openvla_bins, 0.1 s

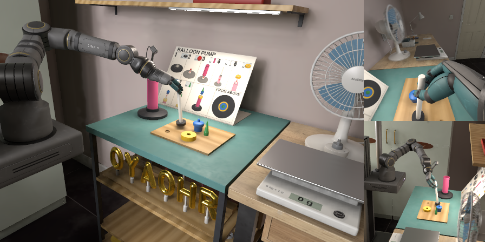R -11 -114 954, 61 48 64, 54 35 -77, 8, tips 13 26 104, 18 46 105, 4 47 106. Base. Camera 1300, 5 -92 -38

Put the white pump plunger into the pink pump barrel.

124 112 129 127 120 126 0 128 128 128 128 128 128 128 128 128 128 128 128
